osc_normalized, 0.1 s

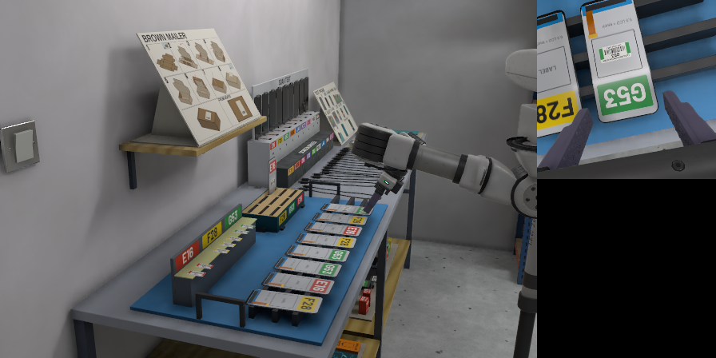R 479 -478 63, 46 -21 -87, -42 -91 0, 78. Camera 894 1137 632, -6 -96 -28, -100 6 -1

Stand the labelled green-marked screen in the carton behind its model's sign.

[0.009, -0.004, -0.022, 0.000, 0.000, 0.000, -0.41]
